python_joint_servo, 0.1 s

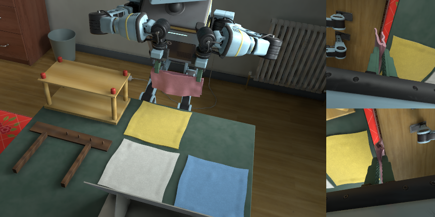R joints 138 12 -83 98 103 -99 -3, 456 5 175, 0 -1 -100, -100 0 0, 8. L joints 140 47 -85 116 106 -100 -20, 454 204 174, -1 0 -100, 100 0 -1, 8. Torso joints 262. Base. Camera 1652 296 981, -75 -15 -65, -26 96 7
right.servo_j([2.413, 0.217, -1.445, 1.706, 1.805, -1.721, -0.050])
right.gripper.move(0.008)
left.servo_j([2.452, 0.829, -1.489, 2.020, 1.858, -1.740, -0.346])
left.gripper.move(0.008)
torso.move(0.262)
base.move(0.000, 0.000, 0.000)

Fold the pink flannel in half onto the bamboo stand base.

right.gripper.move(0.007)
left.gripper.move(0.006)
base.move(-0.008, -0.035, 0.001)
